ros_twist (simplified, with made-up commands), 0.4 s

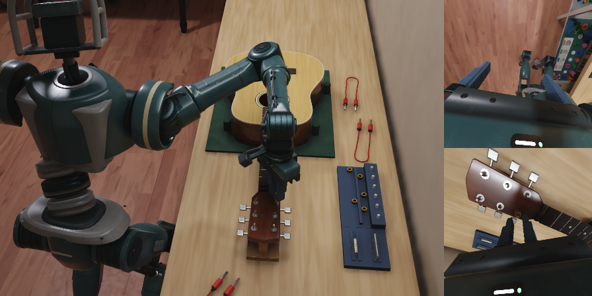R -43 -552 132, 0 0 -100, 68 74 0, 19. L 308 281 344, 0 0 -100, 0 -100 0, 110. Base. Camera -1027 -720 1119, 73 23 -65, 28 -96 -2

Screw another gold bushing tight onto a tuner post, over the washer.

right_twist: {linear: {x: 0.068, y: -0.090, z: 0.012}, angular: {x: 0.00, y: 0.00, z: 0.81}}
right_gripper: {position: 0.019}
left_twist: {linear: {x: 0.000, y: 0.000, z: 0.000}, angular: {x: 0.00, y: 0.00, z: 0.00}}
left_gripper: {position: 0.110}
cmd_vel: {linear: {x: 0.000, y: 0.000}, angular: {z: 0.000}}
